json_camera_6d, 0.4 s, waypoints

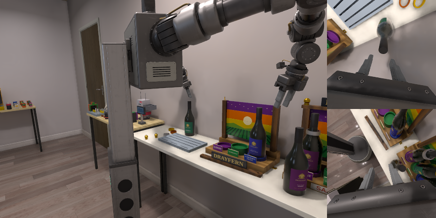R 473 -20 796, -10 87 49, 92 -11 38, 40. L 213 -106 1608, 38 91 18, -1 -19 98, 47. Base. Camera 542, -4 -98 -19
{"right": {"position": [0.473, -0.020, 0.796], "rotation": [-0.381, -0.487, 0.786, 0.919, -0.109, 0.378], "gripper": 0.040}, "left": {"position": [0.213, -0.106, 1.608], "rotation": [-0.924, 0.376, 0.066, -0.009, -0.193, 0.981], "gripper": 0.047}, "base": [0.000, 0.000, 0.000]}

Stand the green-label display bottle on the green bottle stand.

{"right": {"position": [0.473, -0.019, 0.796], "rotation": [-0.381, -0.487, 0.786, 0.919, -0.109, 0.378], "gripper": 0.040}, "left": {"position": [0.215, -0.028, 1.623], "rotation": [-0.927, 0.370, 0.063, -0.008, -0.188, 0.982], "gripper": 0.047}, "base": [0.000, 0.000, 0.000]}
